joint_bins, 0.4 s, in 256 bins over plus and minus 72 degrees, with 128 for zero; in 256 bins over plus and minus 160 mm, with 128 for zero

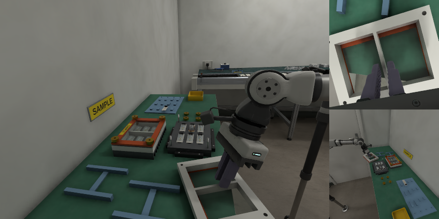R joints -82 79 93 102 -69 -72 -27, 745 260 42, 33 4 -94, 9 -100 -1, 13. Torso joints 678. Base. Camera 868 574 346, 0 -93 -36, -100 2 -6

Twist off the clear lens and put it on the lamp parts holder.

139 142 122 129 109 116 171 49 127 128 128 128
